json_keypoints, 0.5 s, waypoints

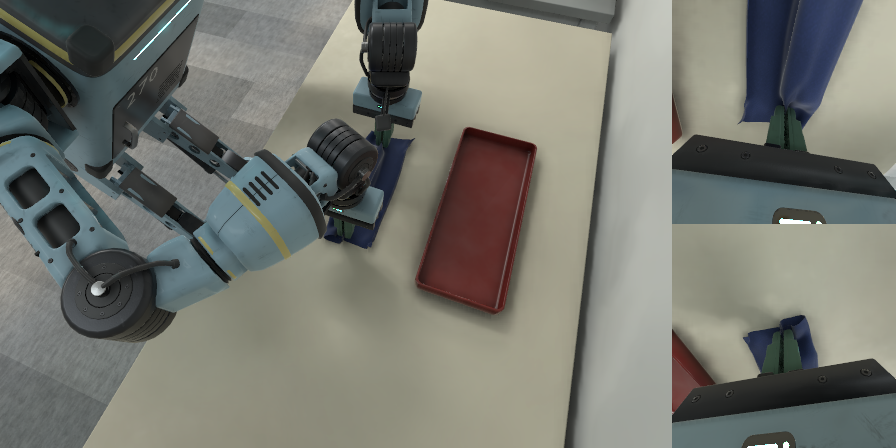R 537 -127 814, 0 1 -100, -100 -2 0, 3. L 529 87 814, 1 -1 -100, -100 -2 -1, 3. Base. Camera 672 -433 1440, -22 43 -87, 92 39 -4
{"right": {"points": [536.1, -128.5, 934.2, 547.9, -126.8, 814.3, 525.1, -127.2, 814.2]}, "left": {"points": [527.9, 88.3, 934.3, 517.4, 87.2, 814.2, 540.3, 87.5, 814.4]}, "base": [0.0, 0.0, 0.000]}

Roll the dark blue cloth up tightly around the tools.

{"right": {"points": [524.8, -129.1, 951.4, 535.9, -128.0, 831.5, 514.1, -128.4, 831.4]}, "left": {"points": [516.7, 88.8, 951.4, 506.1, 88.0, 831.4, 528.3, 88.4, 831.5]}}
